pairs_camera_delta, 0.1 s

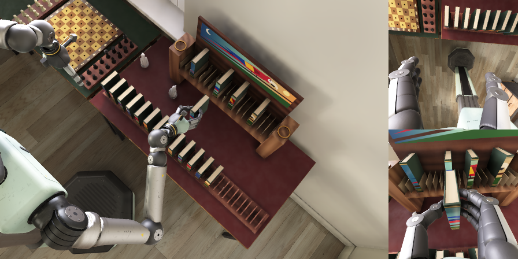R 1 -78 1335, 62 -49 61, 72 66 -19, 19, tips 0 -20 144, 23 17 146, 0 17 147, -23 17 146. L -474 -218 1138, -6 30 95, 74 65 -16, 126, tips 0 76 145, 23 -74 147, 0 -74 147, -23 -74 147. Base. Camera 1552, 6 -30 -95

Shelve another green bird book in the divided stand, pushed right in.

R: position x=-21 y=-43 z=+10 rotation rx=+0.3 ry=+0.1 rz=-0.1 grip=-15 thumb thumb_x=+0 thumb_y=+22 thumb_z=-10 index index_x=+0 index_y=-13 index_z=-5 middle middle_x=+0 middle_y=-13 middle_z=-5 ring ring_x=+0 ring_y=-11 ring_z=-4 | L: position x=+0 y=+0 z=+0 | base forward=+0 left=+0 turn_left=+0.0
